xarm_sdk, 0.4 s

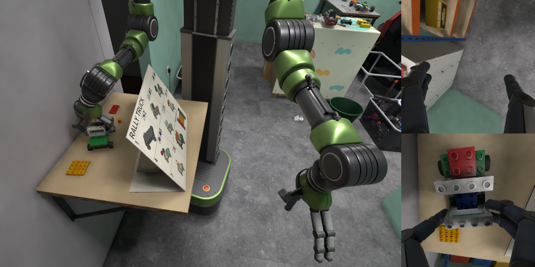R 467 -252 64, -1 0 -100, -51 86 1, 58, tips 0 -39 136, 12 37 137, -12 37 137. L 617 500 140, 31 16 -94, -83 -43 -34, 126, tips 0 75 145, 12 -74 147, -12 -74 147. Base. Camera 921 316 662, -69 -22 -69, -34 94 4
right.set_servo_cartesian([467.2, -252.2, 64.2, 179.6, -0.4, -149.0])
right.set_gripper_position(392)
right.move_thumb(0.0, -38.6, 135.9)
right.move_index(11.5, 36.7, 137.1)
right.move_middle(-11.5, 36.8, 137.1)
left.set_servo_cartesian([617.1, 500.3, 139.9, -159.8, -0.1, -62.6])
left.set_gripper_position(850)
left.move_thumb(0.0, 75.2, 145.4)
left.move_index(11.5, -74.1, 146.5)
left.move_middle(-11.5, -74.1, 146.5)
base.move(0.0, 0.0, 0.0)

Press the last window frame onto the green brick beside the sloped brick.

right.set_servo_cartesian([465.3, -252.0, 58.2, 179.5, -0.5, -149.0])
right.set_gripper_position(276)
right.move_thumb(0.0, -13.1, 126.7)
right.move_index(11.5, 17.8, 131.6)
right.move_middle(-11.5, 17.4, 131.8)
left.set_servo_cartesian([617.3, 500.0, 139.9, -159.8, -0.1, -62.6])
